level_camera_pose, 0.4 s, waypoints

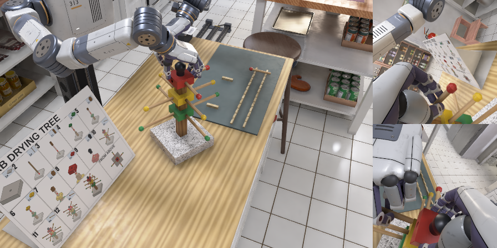R -15 585 810, -6 99 12, 91 0 42, 55, tips 16 9 125, 21 78 125, 3 80 125, -12 83 122, -28 88 110. L -59 596 881, 0 88 -47, 83 26 49, 4, tips 15 -37 124, 24 -56 125, 6 -56 125, -10 -43 56, -22 -41 51. Base. Camera 882, 0 70 71, 100 -1 0
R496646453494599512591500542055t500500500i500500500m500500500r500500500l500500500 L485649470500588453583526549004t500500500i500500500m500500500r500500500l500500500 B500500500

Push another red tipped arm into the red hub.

R496646453494599512591500542040t501535493i499480496m501487497r500496499l500501500 L486648468499590456582527551000t503484494i498508497m500508496l501501501
